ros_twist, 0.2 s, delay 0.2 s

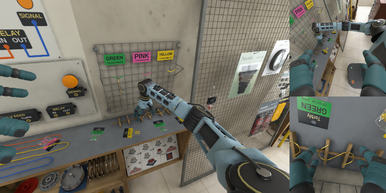R 595 -356 27, 7 -2 -100, 3 100 -1, 99, tips 18 -58 131, 19 58 131, -19 58 131, -19 -57 131. L 334 33 428, 8 -77 -63, -100 -2 -9, 112, tips 19 66 131, 19 -66 131, -19 -66 131, -19 66 131. Base. Head -33 32. Camera 129 -50 523, 70 -46 -54, -55 -84 0

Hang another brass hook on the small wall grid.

right_twist: {linear: {x: 0.000, y: -0.001, z: -0.003}, angular: {x: 0.01, y: 0.00, z: 0.00}}
right_gripper: {position: 0.100}
right_thumb: {thumb_x: 0.000, thumb_y: 0.000, thumb_z: 0.000}
right_index: {index_x: 0.000, index_y: 0.000, index_z: 0.000}
right_middle: {middle_x: 0.000, middle_y: 0.000, middle_z: 0.000}
right_ring: {ring_x: 0.000, ring_y: 0.000, ring_z: 0.000}
left_twist: {linear: {x: 0.000, y: 0.000, z: 0.000}, angular: {x: 0.00, y: 0.00, z: 0.00}}
left_gripper: {position: 0.112}
left_thumb: {thumb_x: 0.000, thumb_y: 0.000, thumb_z: 0.000}
left_index: {index_x: 0.000, index_y: 0.000, index_z: 0.000}
left_middle: {middle_x: 0.000, middle_y: 0.000, middle_z: 0.000}
left_ring: {ring_x: 0.000, ring_y: 0.000, ring_z: 0.000}
cmd_vel: {linear: {x: 0.000, y: 0.000}, angular: {z: 0.00}}
head: {pan: 0.00, tilt: 0.00}
